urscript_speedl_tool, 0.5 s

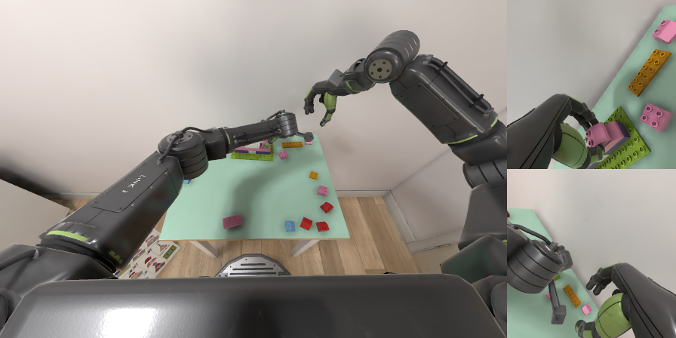R 194 335 433, 0 100 0, -43 0 90, 49, tips 15 15 124, 24 79 125, 6 79 126, -10 40 66, -21 39 59. L 51 523 506, -34 94 6, -9 3 -100, 26, tips 15 -25 124, 23 -66 126, 6 -66 125, -10 -43 56, -22 -42 50. Base. Head -1 55. Camera 1346, 0 82 57, 100 0 0

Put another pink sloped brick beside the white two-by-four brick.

speedl(in_tool([0.000, 0.000, 0.000, 0.00, 0.00, 0.00]), a=5) # right
rq_move(123) # right
set_thumb([0.000, 0.000, 0.000]) # right
set_index([0.000, 0.000, 0.000]) # right
set_middle([0.000, 0.000, 0.000]) # right
set_ring([0.000, 0.000, 0.000]) # right
set_little([0.000, 0.000, 0.000]) # right
speedl(in_tool([-0.003, 0.000, 0.003, 0.00, 0.00, 0.00]), a=5) # left
rq_move(226) # left
set_thumb([0.000, 0.000, 0.000]) # left
set_index([0.000, 0.000, 0.000]) # left
set_middle([0.000, 0.000, 0.000]) # left
set_ring([0.000, 0.000, 0.000]) # left
set_little([0.000, 0.000, 0.000]) # left
set_base([0.000, 0.000, 0.000])
set_head([0.00, 0.00])
